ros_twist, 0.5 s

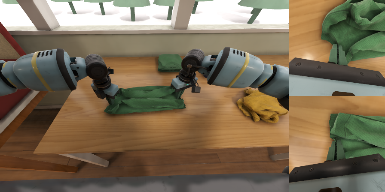R 556 -197 21, 0 0 -100, -38 93 0, 3. L 525 165 20, 0 0 -100, -42 -91 0, 2. Base. Head -1 50. Camera 217 -2 424, 65 -2 -76, -2 -100 0

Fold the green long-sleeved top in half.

right_twist: {linear: {x: -0.022, y: -0.001, z: 0.001}, angular: {x: 0.00, y: -0.01, z: -0.11}}
right_gripper: {position: 0.003}
left_twist: {linear: {x: 0.024, y: 0.003, z: 0.001}, angular: {x: 0.00, y: 0.01, z: -0.13}}
left_gripper: {position: 0.002}
cmd_vel: {linear: {x: 0.000, y: 0.000}, angular: {z: 0.000}}
head: {pan: 0.00, tilt: 0.00}
